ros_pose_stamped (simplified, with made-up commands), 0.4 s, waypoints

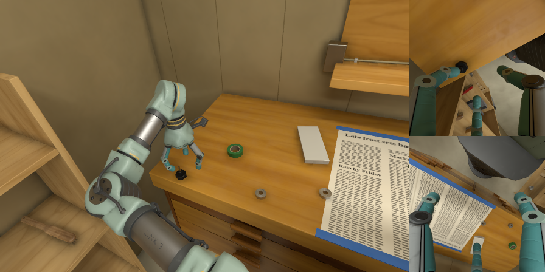R 313 20 282, 0 0 -100, 0 100 0, 142, tips 0 -82 147, 71 41 147, -71 41 147. L 365 592 110, -1 0 -100, 0 -100 0, 76, tips 0 50 147, 38 -22 147, -38 -22 147. Camera -45 220 631, 65 44 -62, 48 -87 -12
right_pose: {position: {x: 0.3131, y: 0.0197, z: 0.2822}, orientation: {x: 0.000, y: -1.000, z: 0.001, w: 0.001}}
right_gripper: {position: 0.1421}
right_thumb: {thumb_x: 0.0000, thumb_y: -0.0818, thumb_z: 0.1467}
right_index: {index_x: 0.0707, index_y: 0.0408, index_z: 0.1467}
right_middle: {middle_x: -0.0707, middle_y: 0.0408, middle_z: 0.1467}
left_pose: {position: {x: 0.3649, y: 0.5921, z: 0.1101}, orientation: {x: 1.000, y: -0.001, z: -0.004, w: 0.001}}
left_gripper: {position: 0.0762}
left_thumb: {thumb_x: 0.0000, thumb_y: 0.0500, thumb_z: 0.1468}
left_index: {index_x: 0.0382, index_y: -0.0221, index_z: 0.1466}
left_middle: {middle_x: -0.0382, middle_y: -0.0221, middle_z: 0.1466}

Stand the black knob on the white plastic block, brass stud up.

right_pose: {position: {x: 0.3131, y: 0.0197, z: 0.2821}, orientation: {x: 0.000, y: -1.000, z: 0.001, w: 0.001}}
left_pose: {position: {x: 0.3790, y: 0.6385, z: 0.0852}, orientation: {x: 1.000, y: -0.001, z: -0.002, w: -0.001}}
left_gripper: {position: 0.0792}
left_thumb: {thumb_x: 0.0000, thumb_y: 0.0483, thumb_z: 0.1470}
left_index: {index_x: 0.0412, index_y: -0.0236, index_z: 0.1465}
left_middle: {middle_x: -0.0412, middle_y: -0.0236, middle_z: 0.1465}
